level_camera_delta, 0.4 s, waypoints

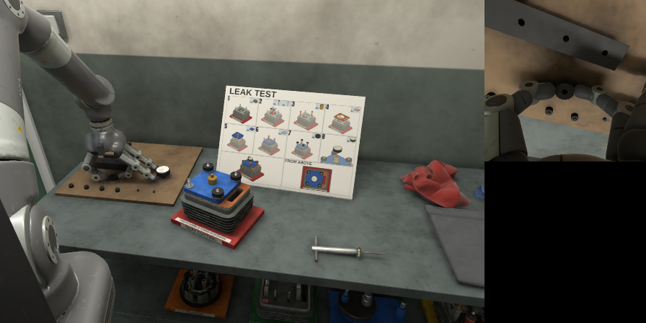R -404 605 901, 0 100 1, 99 0 12, 26, tips 0 -27 158, 30 125 157, 0 23 161, -30 125 157. Base. Camera 622, 0 52 86, 100 0 0

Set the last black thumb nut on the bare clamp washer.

R500497499500500500484t500503497i500492507m500493496r500492507 B500500500
